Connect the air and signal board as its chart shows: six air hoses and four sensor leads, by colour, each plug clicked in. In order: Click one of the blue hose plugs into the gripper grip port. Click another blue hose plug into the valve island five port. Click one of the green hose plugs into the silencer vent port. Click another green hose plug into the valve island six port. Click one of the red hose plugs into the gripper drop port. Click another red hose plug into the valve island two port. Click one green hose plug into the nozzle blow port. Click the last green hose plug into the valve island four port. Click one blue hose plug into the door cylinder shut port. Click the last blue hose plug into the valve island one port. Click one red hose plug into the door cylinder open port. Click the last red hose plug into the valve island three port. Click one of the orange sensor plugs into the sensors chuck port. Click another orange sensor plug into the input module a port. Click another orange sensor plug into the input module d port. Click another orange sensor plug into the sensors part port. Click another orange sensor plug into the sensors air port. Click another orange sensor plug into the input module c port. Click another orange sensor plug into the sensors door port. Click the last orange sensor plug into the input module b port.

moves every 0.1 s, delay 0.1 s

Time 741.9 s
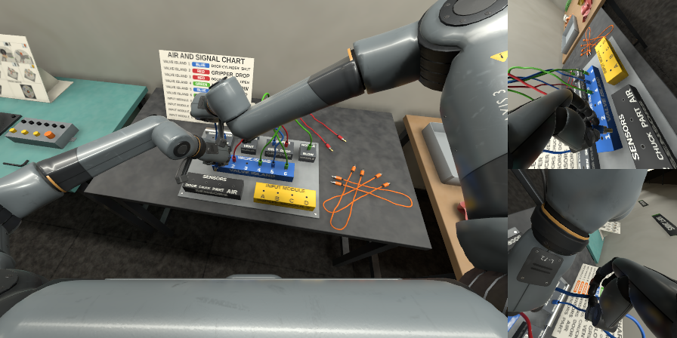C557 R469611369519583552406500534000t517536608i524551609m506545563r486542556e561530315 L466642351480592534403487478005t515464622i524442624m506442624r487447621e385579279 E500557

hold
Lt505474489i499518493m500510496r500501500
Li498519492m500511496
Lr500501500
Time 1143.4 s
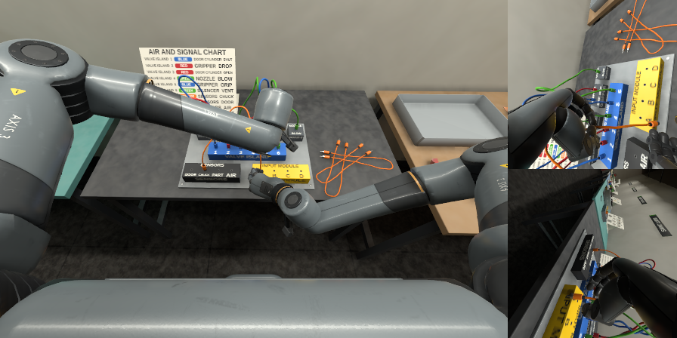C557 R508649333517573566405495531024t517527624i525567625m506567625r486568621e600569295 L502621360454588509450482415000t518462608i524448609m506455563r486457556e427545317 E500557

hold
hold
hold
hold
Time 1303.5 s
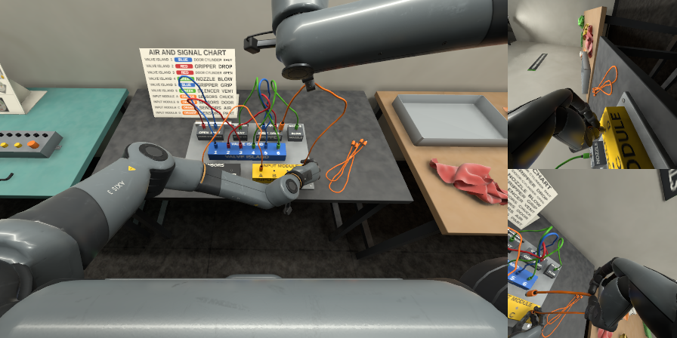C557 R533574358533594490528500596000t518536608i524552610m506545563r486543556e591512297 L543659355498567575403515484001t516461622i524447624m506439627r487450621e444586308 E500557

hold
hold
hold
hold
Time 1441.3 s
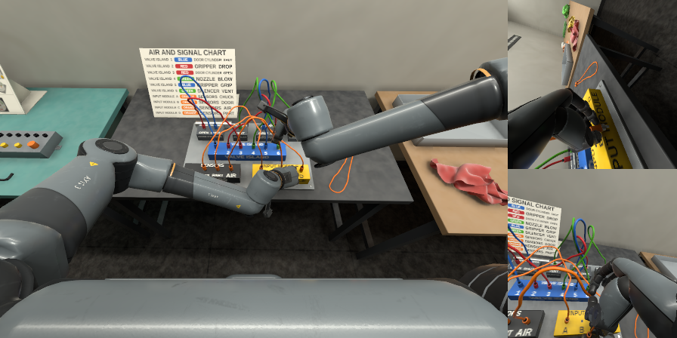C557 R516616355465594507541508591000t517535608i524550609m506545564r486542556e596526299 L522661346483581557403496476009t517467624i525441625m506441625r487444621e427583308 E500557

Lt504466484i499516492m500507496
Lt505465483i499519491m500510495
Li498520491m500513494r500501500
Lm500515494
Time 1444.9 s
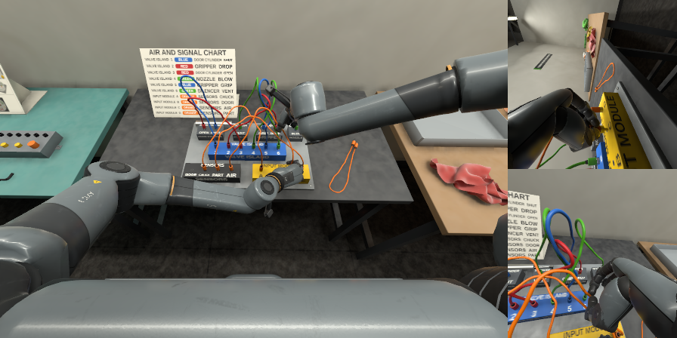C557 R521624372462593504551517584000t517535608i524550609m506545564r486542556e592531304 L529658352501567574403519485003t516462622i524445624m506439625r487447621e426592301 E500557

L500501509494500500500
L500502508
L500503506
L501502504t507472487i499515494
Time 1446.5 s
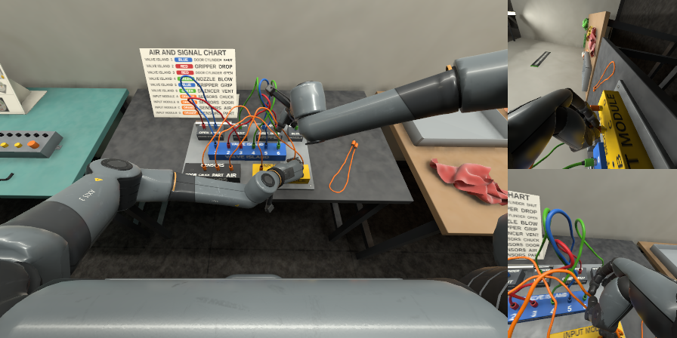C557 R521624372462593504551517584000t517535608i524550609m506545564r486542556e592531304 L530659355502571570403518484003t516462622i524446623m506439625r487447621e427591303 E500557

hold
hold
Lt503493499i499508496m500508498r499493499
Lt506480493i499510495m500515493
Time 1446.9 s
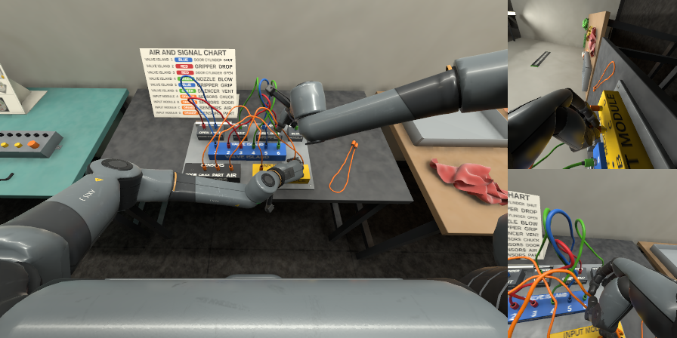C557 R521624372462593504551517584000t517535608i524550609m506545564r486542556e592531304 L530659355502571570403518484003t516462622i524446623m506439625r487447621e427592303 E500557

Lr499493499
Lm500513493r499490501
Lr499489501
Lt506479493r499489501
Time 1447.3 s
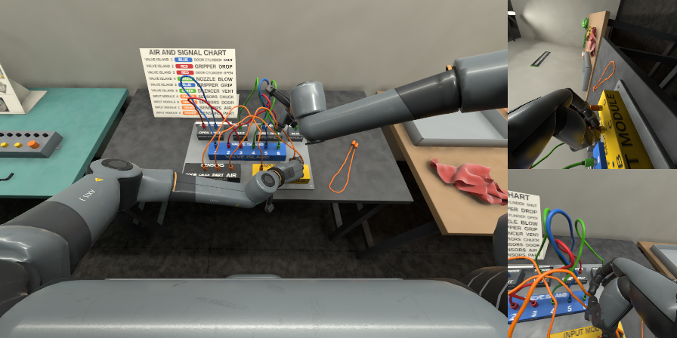C557 R521624372462593504551517584000t517535608i524550609m506545564r486542556e592531304 L530659355502571571403518484004t516464623i524447623m506440625r486436621e427592303 E500557

Lr499489500
Lt506480493m500514493r499489500
hold
hold
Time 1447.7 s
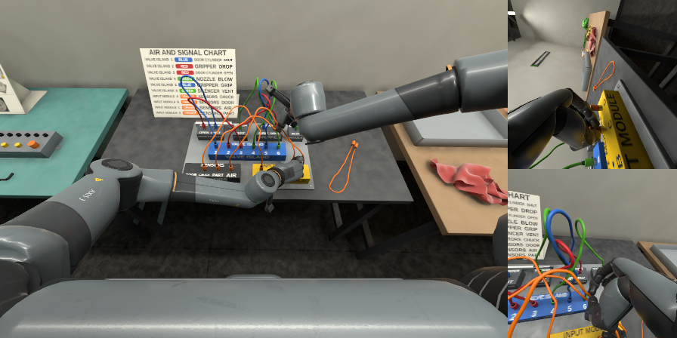C557 R521624372462593504551517584000t517535608i524550609m506545564r486542556e592531304 L530659355501571571403518484004t516464624i524447623m506440625r485422621e427592303 E500557

hold
hold
L499504503498501499500
L499505504497501498500
L499506505494500500500
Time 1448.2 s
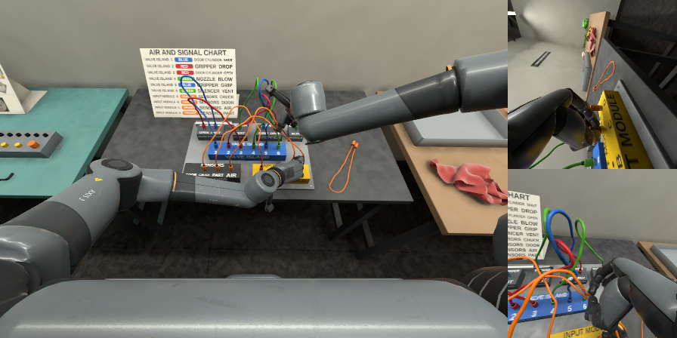C557 R521624372462593504551517584000t517535608i524550609m506545564r486542556e592531304 L530659355502572570403519484004t516464624i524447623m506440625r484420621e427591303 E500557

L500506505493499503500
L501507503498498505500
L502509500505498505500
L499510499509499501500e503511493
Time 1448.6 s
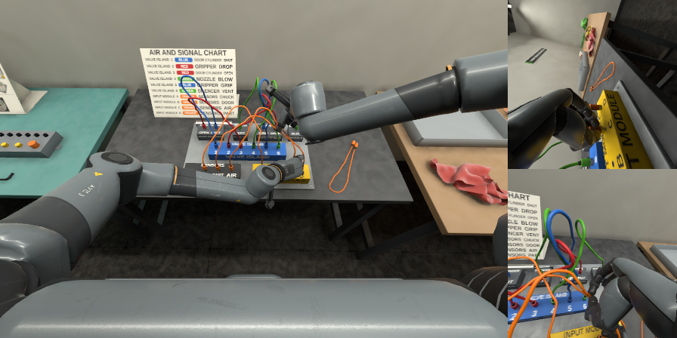C557 R521624372462593505551517584000t517535608i524550609m506545564r486542556e592531305 L530659356500575566403515482004t516464623i524447623m506440625r484420621e428589305 E500557

L496510499508502496500
L495508501503504491500
L494507503498504490500
L494506504493503494500
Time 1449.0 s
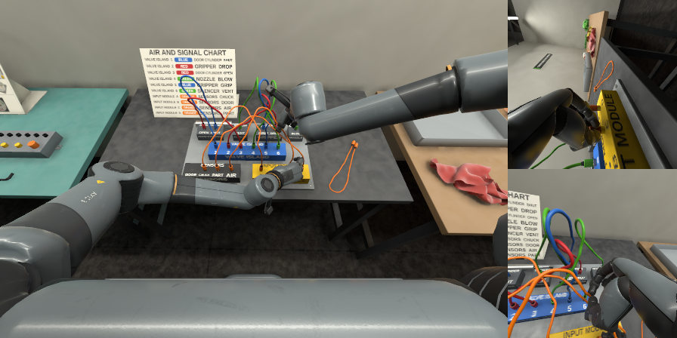C557 R521624372462593504551517584000t517535608i524550609m506545564r486542556e592531304 L530660355505568573403522486004t515464623i524447622m506440625r484420621e426593301 E500557

L496506506489501499500
L500507506491498505500
L502508505495497509500
L502509503500496510500e517486514
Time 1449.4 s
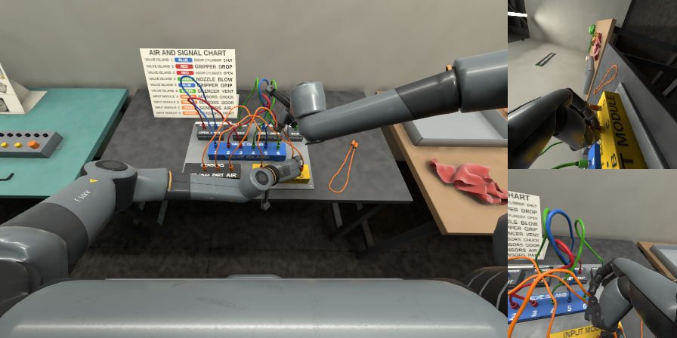C557 R521624373462593505551517584000t517535608i524550609m506545564r486542556e592531305 L530660356508575565404523485004t515463623i524446623m506440625r484420621e426590303 E500557

L501511501504497508500e514496506
L498511501504499501500e503507496
L495511501502502495500
L495511502500502495500
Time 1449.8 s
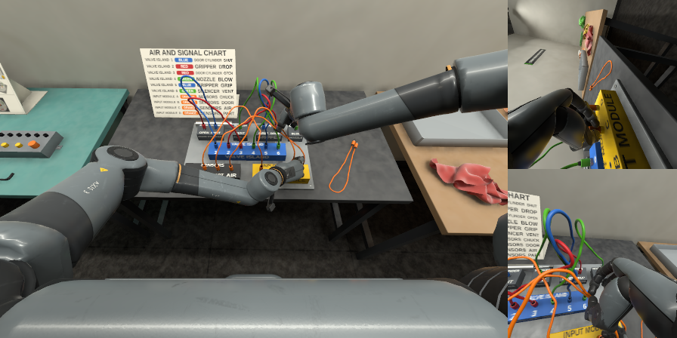C557 R521624372462593505551517584000t517535608i524550609m506545564r486542556e592531305 L530660356499573569403516483004t515464623i524446623m506440625r484420621e430587307 E500557

L496510502
L497506503
L498502503
L498501503
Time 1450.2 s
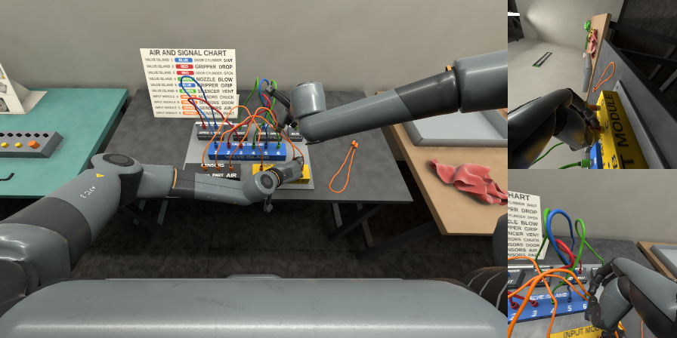C557 R521624372462593505551517584000t517535608i524550609m506545564r486542556e592531305 L530660355504572569403520485004t515463623i524446623m506439625r484419621e428589305 E500557

hold
hold
hold
L499501502
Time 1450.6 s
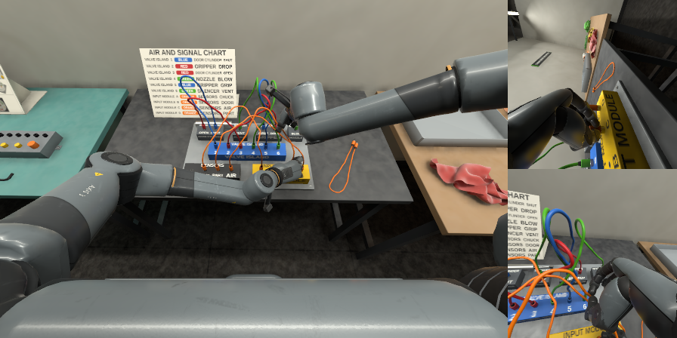C557 R521624372462593504551517584000t517535608i524550609m506545564r486542556e592531304 L530660355504573569403520485004t516464623i524446623m506440625r484419621e427589304 E500557

L499500502
hold
L499499502
hold
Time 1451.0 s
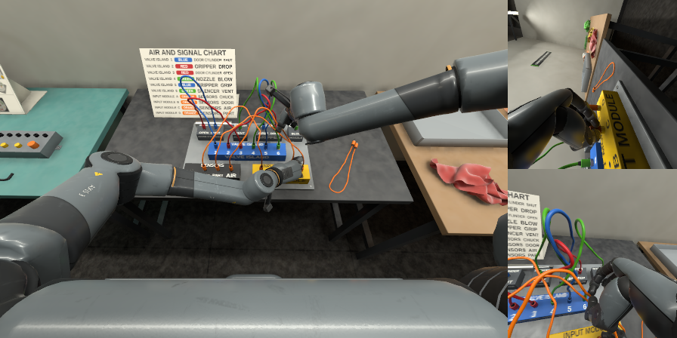C557 R521624372462593504551517584000t517535608i524550609m506545564r486542556e592531304 L530660355504573568403520484004t516464623i524446623m506440625r484419621e427588304 E500557

hold
L498500503t501501500i501492502m500498499r501515500
Rt501504497i500498497m500500502r500500502 Lt500512500i501484502m500492499r501512500
R500500501t500498499i501507499m500500506r500498506 Lt501514500i502482502m500491498r501511500
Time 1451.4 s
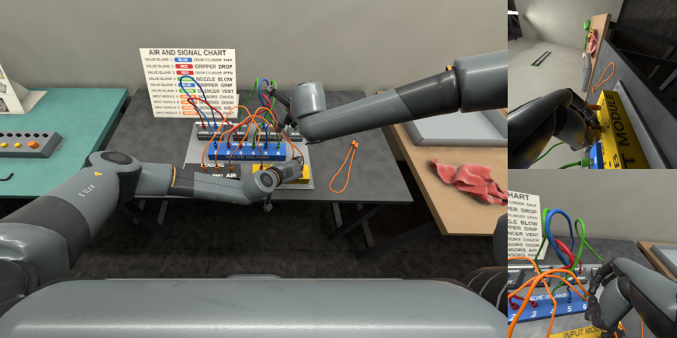C557 R521624372462592504551517584000t517535608i524550609m506545564r486542556e592531304 L529660355504573568403520485005t516464623i524446623m506439625r485422621e427588304 E500557

R500499501t500494500i501513500m500499510r500499507 L499499500t500513500i501486501m500492499
R500499500t500493500i501513500r500500507 L499497496t500503500i500498500m500498500r500501500
R500499499t500494501m500500505r500499505 L499494492t500498500i500503500m500501501
R502495499i500503500m500500502 L499491488i500505500
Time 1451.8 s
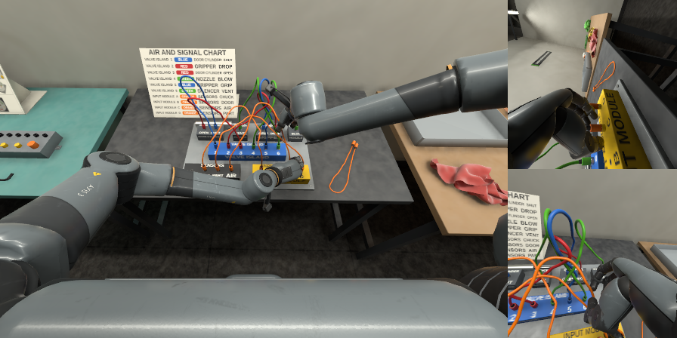C557 R521624372462593504551517584005t517531607i525561609m506544573r487541563e592530303 L529659355504573569403520484031t517477623i526428625m506430624r486433621e426588304 E500557

R504489499t500499500r500499502e502492496 L500488483
R506483499m500500501e505487493 L499487476m500501500e493492503
R507479499e506486491 L497486471
R509477499500499499500 L493487469
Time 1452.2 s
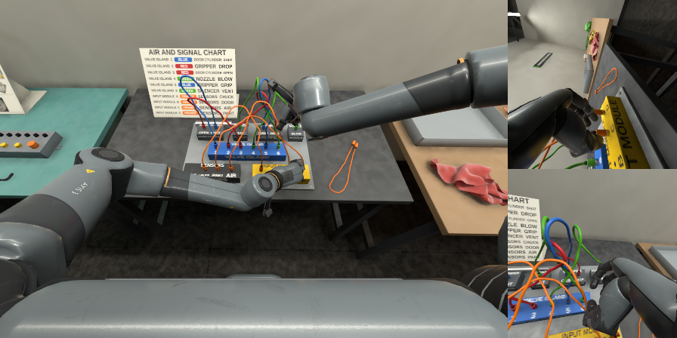C557 R523619372462592504551517584009t517528608i526564609m506544574r487540567e593527302 L529655347504573569403520484025t517474623i525433625m506432625r486432621e423586305 E500557

R510478498500498498500 L486490471500499501500
R512482498500495495500 L475495476500497502500
R515489497500492491500 L466499482500496502500e474495491
R517495497500489487500 L459501487500496502500e470491489
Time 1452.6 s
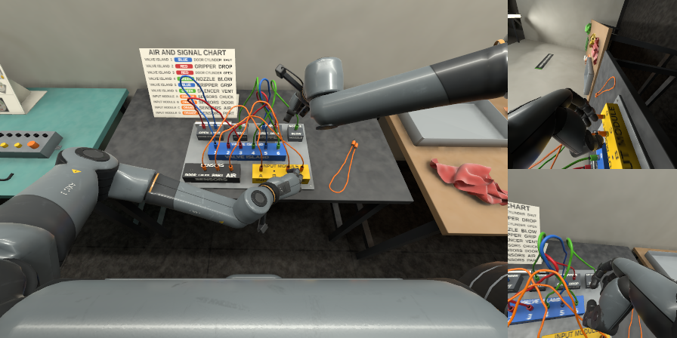C557 R527610371465594503549515586009t517528607i526564609m506544575r487540567e596522297 L522650335501573569403519482025t517474623i525433625m506433625r486432621e416584303 E500557

R519498497501486485500 L455502491499495502500e468489486
R520500496501484485500 L455502493499495502500e468488484
R520501495502484486500 L456500495500495502500e470487484
R522502496502483489500 L458498496500495503500e472485484
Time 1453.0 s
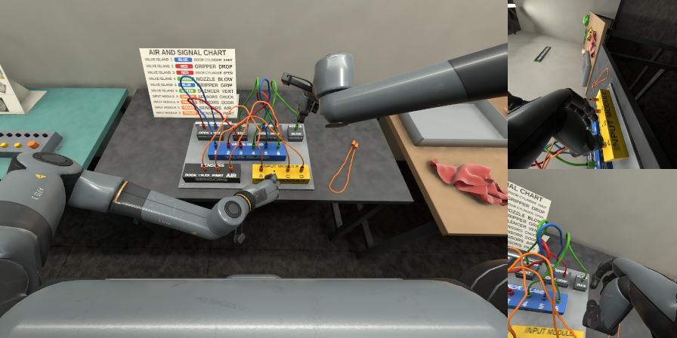C557 R537609369485599499532506594009t517528607i526564609m506544575r487540567e598518294 L503651330495573568404516476025t517474623i525433625m506433625r486432621e402580297 E500557

R523504496502482491500e518507485 L459497496499495503500e473483483
R524505496501480494500e521510482 L459497497499495503500e475482482
R525506496500479496500e521510480 L459497497500495503500e475482480
R525505497500479496500e519509479 L458497497500495502500e477480478
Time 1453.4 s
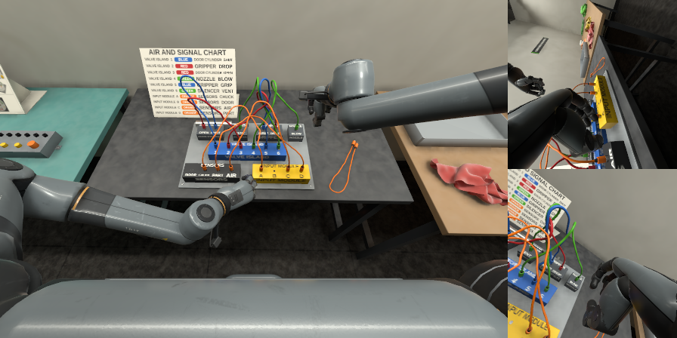C557 R547610368500600500505500600009t517528607i526564609m506544575r487540567e605520287 L484649329487573567406512469025t517474623i525433625m506433625r486432621e390572290 E500557

R524505497501479496500e516506480 L458497497499495502500e479479478
R524504497501479497500e514506481 L458496497499495503500e481478477
R524505496501478497500e512505482 L458497497499495503500e483478476
R525505496501478496500e510504484 L459497497499495502500e485478476
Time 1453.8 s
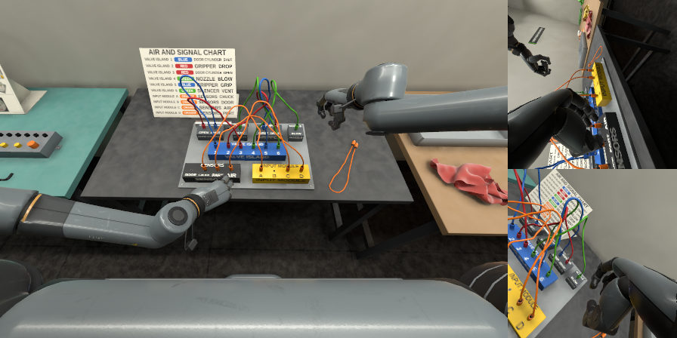C557 R558612366505600501473500596009t517528607i526564609m506544575r487540567e612523279 L465647327480573565408509462025t517474623i525433625m506433625r486432621e380563280 E500557

R526505496501479496500e508503486 L460497497499495502500e487478476
R525507496501479497500e505501490 L467497498500496502500
R524509497502479497500e503501494 L475498499500497502500
R525514498501481498500e503504497 L486499500
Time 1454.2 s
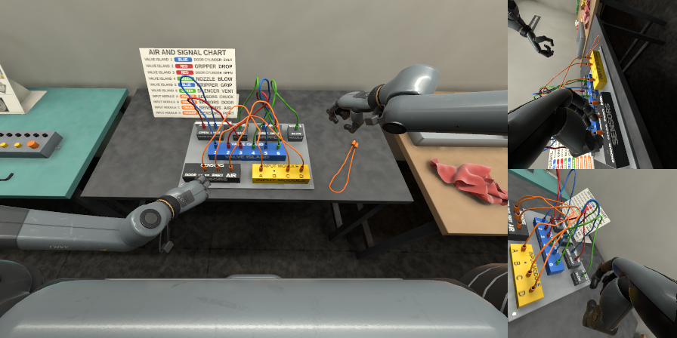C557 R569615365508600505444500583009t517528607i526564609m506544575r487540567e616525273 L448646326473573563411506456025t517474623i525433625m506433625r486432621e374553270 E500557

R524521498500484499500
R523529498499487500500
R523535499498488501500
R522537498497489502500 L500500500
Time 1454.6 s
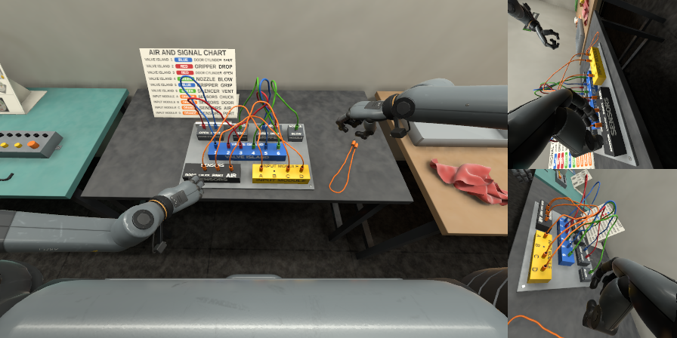C557 R579624364508599509425500566009t517528607i526564609m506544575r487540567e617528273 L445646326472573562411505454025t517474623i525433625m506433625r486432621e373551268 E500557

R522537498497489502500
R522537499497489502500
R522537499497490502500
R523537499497490502500
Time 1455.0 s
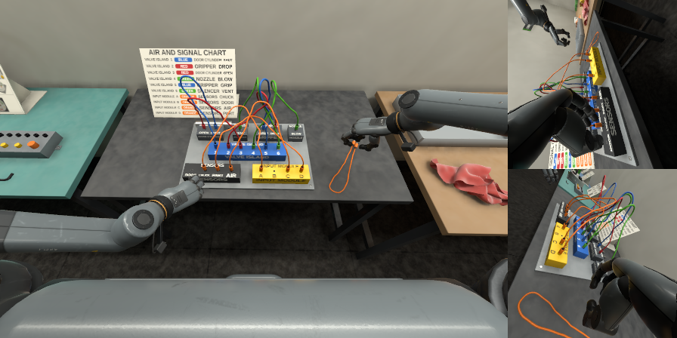C557 R589640363503600505415500553009t517528607i526564609m506544575r487540567e616541279 L445646326472573562411505454025t517474623i525433625m506433625r486432621e373551268 E500557

R522536499497490501500
R518531499497492500500
R514523499498494500500
R508512499499497500500
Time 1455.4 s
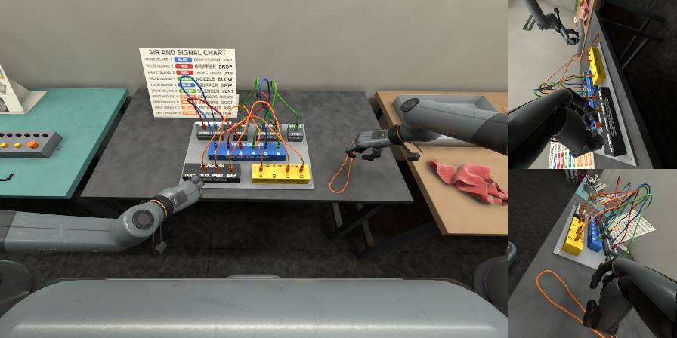C557 R597656362500600501409500541009t517528607i526564609m506544575r487540567e612556285 L445646326472573562411505454025t517474623i525433625m506433625r486432621e373551267 E500557

hold
hold
hold
hold
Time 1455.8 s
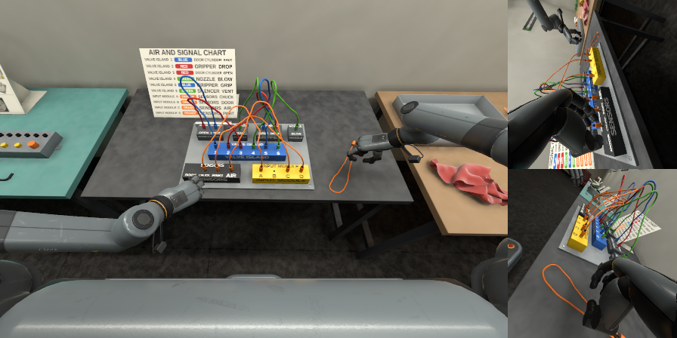C557 R600659362500600500408500538009t517528607i526564609m506544575r487540567e611559286 L445646326472573562411505454025t517474623i525433625m506433625r486432621e373551268 E500557

hold
R499512500
R499524499e494521502
R498529499e492526501
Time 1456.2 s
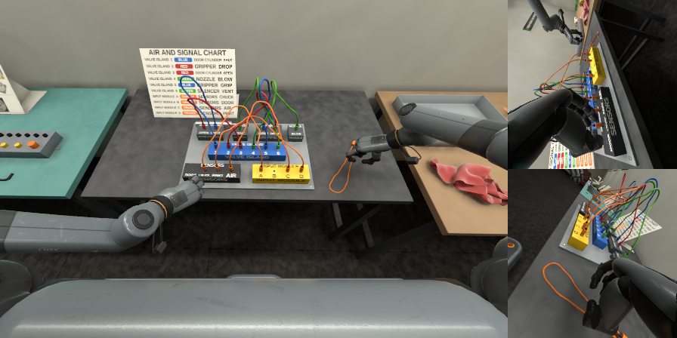C557 R599662362500600500408500538009t517528607i526564609m506544575r487540567e611560287 L445646326472573562411505454025t517474623i525433625m506433625r486432621e373551268 E500557

R499528499500501500500e490522504
R499526499
R499524499
R499520499
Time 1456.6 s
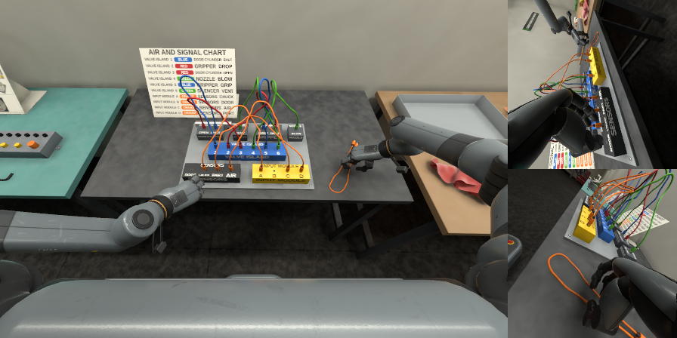C557 R599674361500600499408500539009t517528607i526564609m506544575r487540567e606570289 L445645326472573562411505454025t517474623i525433625m506433625r486432621e373551267 E500557

R500516500
R500512500
R500509500
hold
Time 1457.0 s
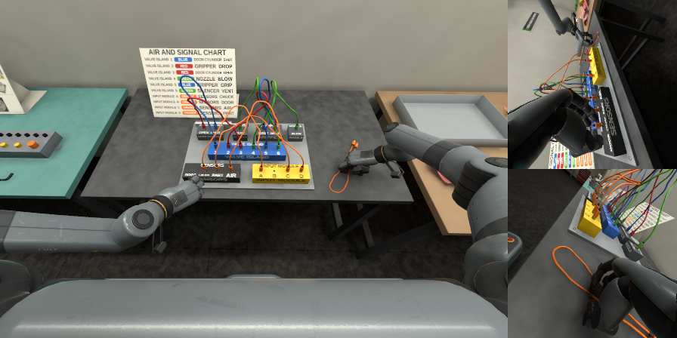C557 R599681361500600500408500539009t517528607i526564609m506544575r487540567e601577291 L445646326472573562411505454025t517474623i525433625m506433625r486432621e373551267 E500557

hold
R500502500500501500500
Rt500500501i500500501
Rt500502501i500498501
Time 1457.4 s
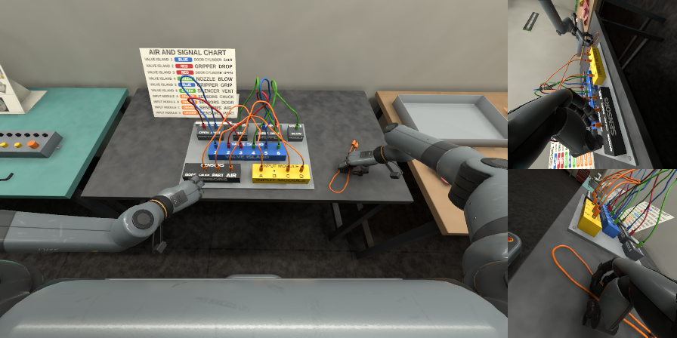C557 R599681362500600500408500540009t517528607i526564608m506544575r487540567e600578291 L445646326472573562411505454025t517474623i525433625m506433625r486432621e374551268 E500557

Rt500504501i500496501
Ri500495500
R501502500t500503500i500495500
Ri500495500
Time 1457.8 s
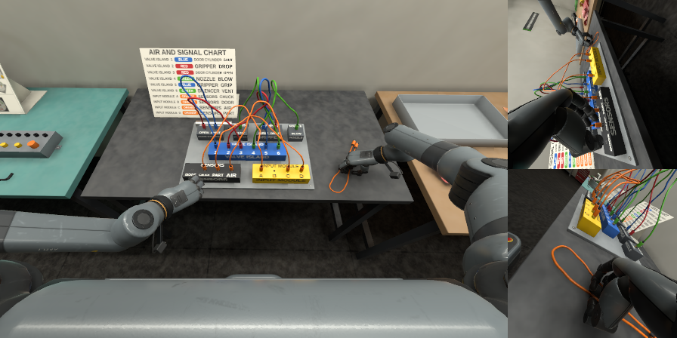C557 R599681362500600500408500540003t518532607i525560609m506544575r487540567e600578291 L445646326472573562411505454025t517474623i525433625m506433625r486432621e374551268 E500557

Rt500502500i500496500
Ri500496501
Rt500503501i500496501
Rt500503501i500496501
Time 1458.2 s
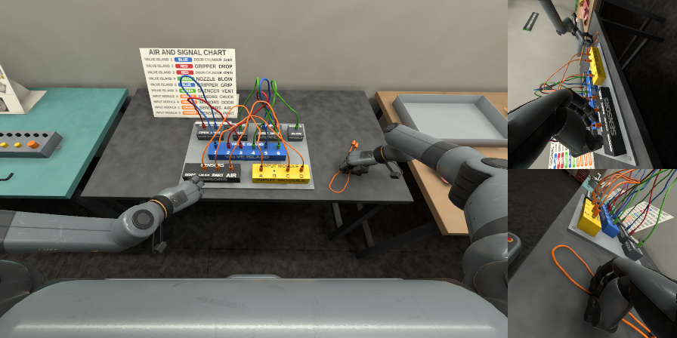C557 R599681362500600500408500540000t518534607i525554608m506544575r487540567e600578291 L445646326472573562411505454025t517474623i525433625m506433625r486432621e374551268 E500557

Rt500504500i500496500
Rt500504500i500495499
hold
Rt499500500i500499500
